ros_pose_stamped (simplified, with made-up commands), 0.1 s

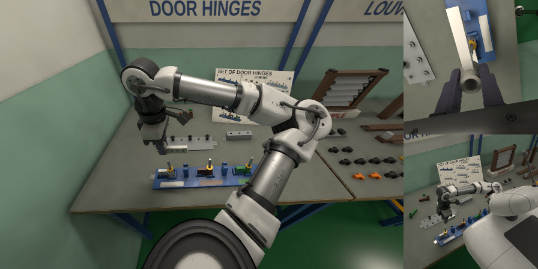R 543 109 187, 1 1 -100, -100 2 -1, 24. Base. Camera 252 -3 520, 72 -3 -69, -4 -100 0
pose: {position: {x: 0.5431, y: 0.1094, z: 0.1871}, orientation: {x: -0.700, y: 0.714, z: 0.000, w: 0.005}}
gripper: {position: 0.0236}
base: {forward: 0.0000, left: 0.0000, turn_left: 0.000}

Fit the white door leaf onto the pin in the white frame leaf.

pose: {position: {x: 0.5427, y: 0.1123, z: 0.1828}, orientation: {x: -0.708, y: 0.706, z: 0.000, w: 0.005}}
gripper: {position: 0.0157}
base: {forward: 0.0000, left: -0.0001, turn_left: 0.000}
